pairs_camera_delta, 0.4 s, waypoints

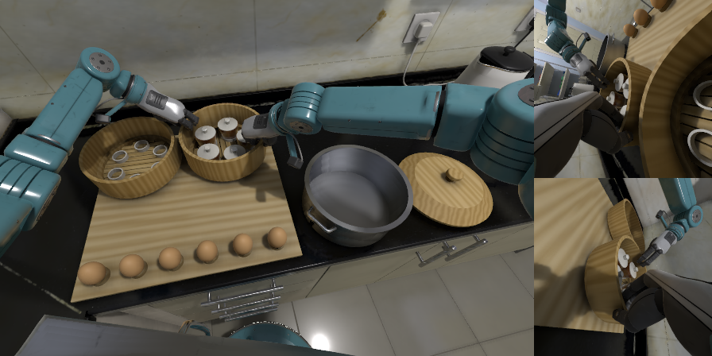R -11 -92 616, 13 19 97, -96 -23 17, 1, tips 16 40 122, 21 56 123, 4 57 124. L -225 -144 653, 13 19 97, -96 -22 17, 1, tips 16 -40 122, 19 -56 124, 4 -56 123. Base. Head 6 54. Camera 534, 0 -58 -81

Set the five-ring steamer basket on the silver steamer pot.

R: position x=+17 y=-20 z=-46 rotation rx=+0.2 ry=+0.2 rz=+0.6 grip=-1 thumb thumb_x=+3 thumb_y=+24 thumb_z=-12 index index_x=-1 index_y=-14 index_z=-6 middle middle_x=+1 middle_y=-9 middle_z=-4 | L: position x=+20 y=-20 z=-46 rotation rx=-0.3 ry=-0.4 rz=-0.4 grip=-1 thumb thumb_x=+3 thumb_y=-25 thumb_z=-12 index index_x=+1 index_y=+17 index_z=-7 middle middle_x=+1 middle_y=+5 middle_z=-3 | base forward=+0 left=+0 turn_left=+0.0
